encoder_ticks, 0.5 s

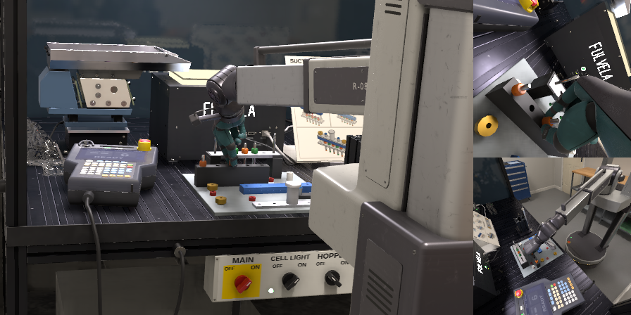R joints -15 81 221 -32 -52 22, 829 122 70, -1 -34 -94, 100 -1 0, 0, tips 15 37 121, 19 62 122, 7 34 81, -8 30 73, -16 31 64. Torso joints 673. Base. Camera -886 638 509, 93 -29 -23, -28 -96 6
1880,2970,221,1681,1458,2297,0,15,37,121,19,62,122,7,34,81,-8,30,73,-16,31,64,673,0,0,2048

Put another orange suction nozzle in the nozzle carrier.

1880,2992,218,1690,1439,2282,1,16,47,118,16,55,120,7,32,73,-8,28,66,-16,30,59,673,0,0,2048
